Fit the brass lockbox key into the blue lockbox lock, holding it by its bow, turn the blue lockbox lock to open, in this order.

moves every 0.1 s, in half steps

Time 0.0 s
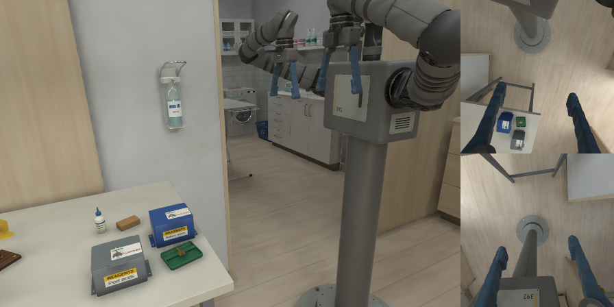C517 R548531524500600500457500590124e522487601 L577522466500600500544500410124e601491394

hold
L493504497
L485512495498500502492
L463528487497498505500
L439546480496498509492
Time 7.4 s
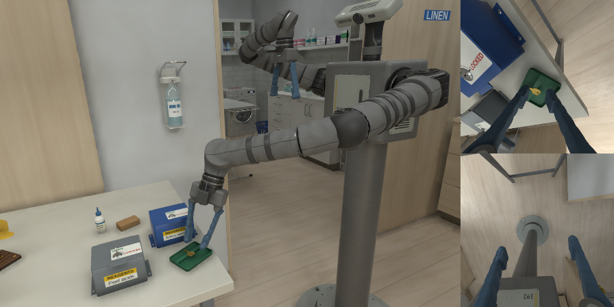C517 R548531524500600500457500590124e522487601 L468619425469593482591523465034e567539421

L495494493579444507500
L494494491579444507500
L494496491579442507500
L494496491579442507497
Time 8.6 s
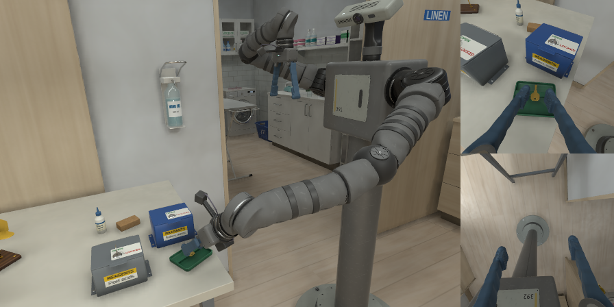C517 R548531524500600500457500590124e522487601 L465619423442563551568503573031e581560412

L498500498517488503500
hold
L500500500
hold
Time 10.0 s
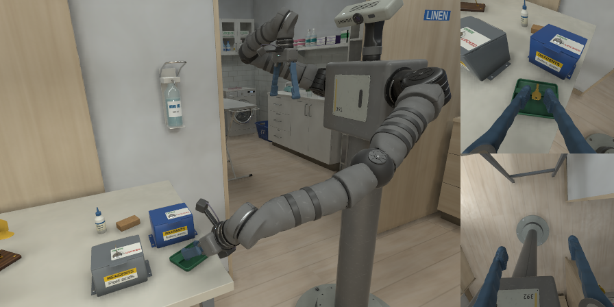C517 R548531524500600500457500590124e522487601 L465622422440560552565500576028e581563414

L498510500
hold
L500506500
L500506500
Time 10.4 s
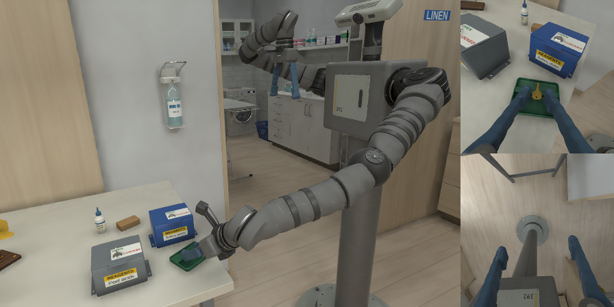C517 R548531524500600500457500590124e522487601 L465623422440560552565500576028e580563415

L500506500
L500500500
L500500500500500500497
hold
hold
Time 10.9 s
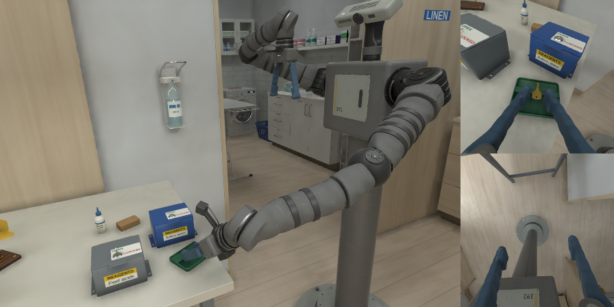C517 R548531524500600500457500590124e522487601 L465623422440560552565500576028e580563415

hold
L500500500500500500496
hold
hold
L498500500
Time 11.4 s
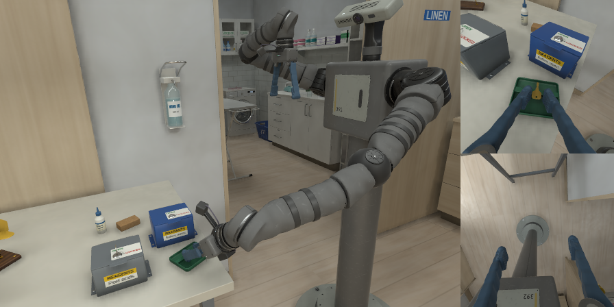C517 R548531524500600500457500590124e522487601 L465623422440560552565500576023e580563415

L496500503
L495500505
hold
hold
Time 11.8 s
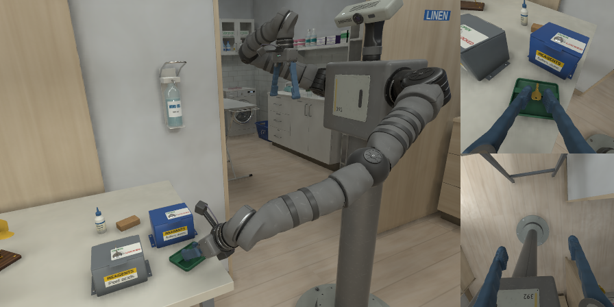C517 R548531524500600500457500590124e522487601 L464623423439560552565500576023e580563416

L498500500500500500486
hold
hold
hold
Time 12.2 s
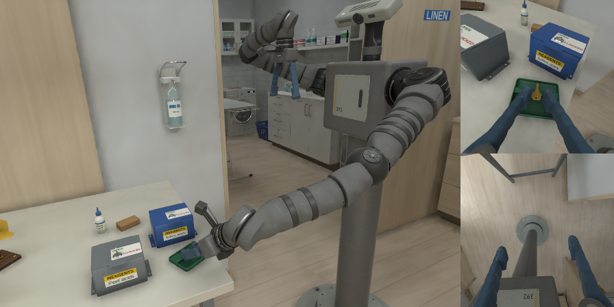C517 R548531524500600500457500590124e522487601 L464623423440560552565500576020e579562416

hold
hold
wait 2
L502488500
L502474498500498500500
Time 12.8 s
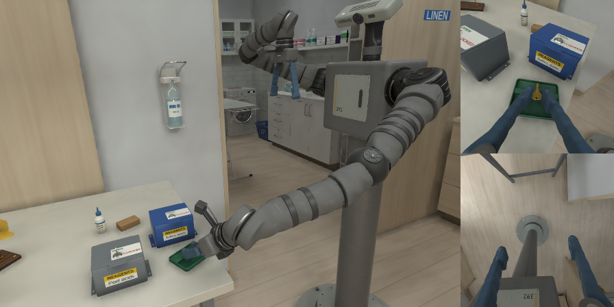C517 R548531524500600500457500590124e522487601 L464622423439560552565500576019e579562416

L501448496500490500500
L500426498500478500500
L500406510502464500500
L501398526502454500500e576492430
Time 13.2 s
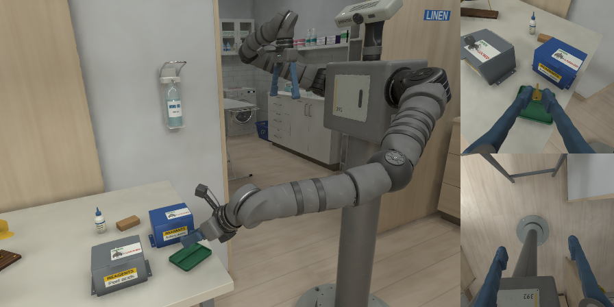C517 R548531524500600500457500590124e522487601 L464611423433561543554500584019e588562407

L501418557504450501500e560500451
L501450589505450503500e535512481
L501480608505454503500e513526506
L501496610503458504500
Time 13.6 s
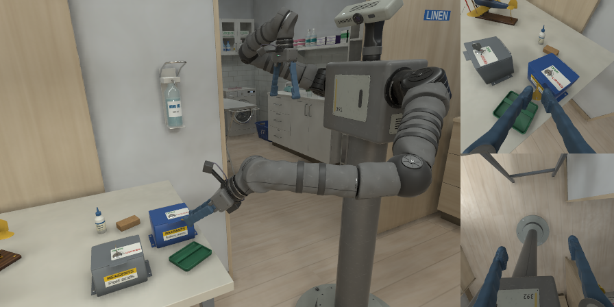C517 R548531524500600500457500590124e522487601 L464603434425561526533500594019e595563402

L500500592503466504500
L499502566503474504500
L498500539502482502500
hold
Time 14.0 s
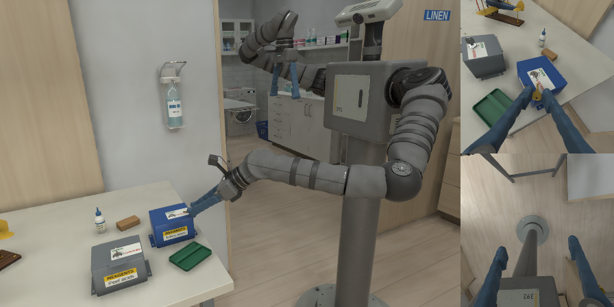C517 R548531524500600500457500590124e522487601 L464603447421559514516499599019e593568406

L500500508500496500500
hold
hold
hold
L500506498498496498500
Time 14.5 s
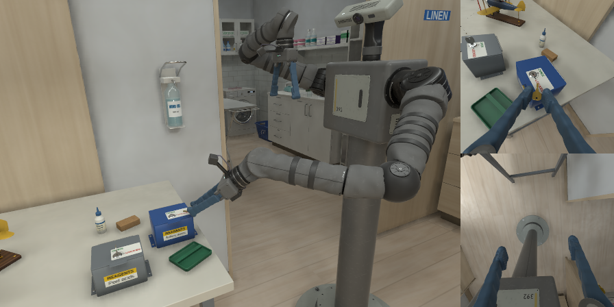C517 R548531524500600500457500590124e522487601 L464603448421559513515499599019e593569407

L499510496497492496500
L497512496497492496500
L498512498
L500510498
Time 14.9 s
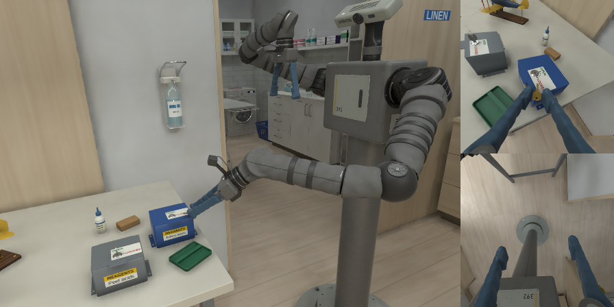C517 R548531524500600500457500590124e522487601 L464605447421561510512500599019e592569408

L500508500500498500510
L500504500500500500508
L500502500
hold
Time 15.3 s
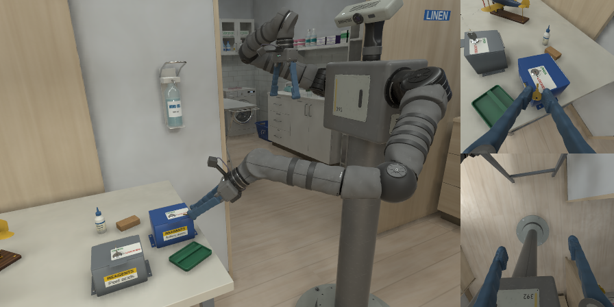C517 R548531524500600500457500590124e522487601 L464606447421561509512500599020e592570408

hold
hold
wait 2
L508498498499502504500
L516498499500506508497
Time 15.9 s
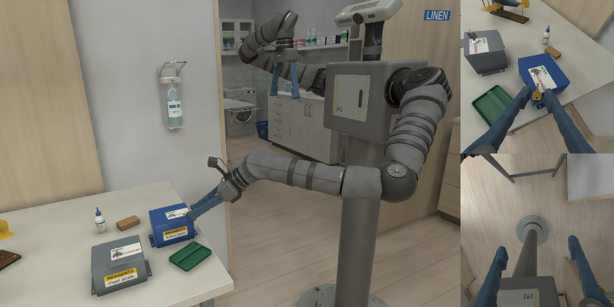C517 R548531524500600500457500590124e522487601 L464606447421560510512500599027e592570408

L516498499502512520500
L513498504507518533500
L511498504519520545500
L514496507535516552500
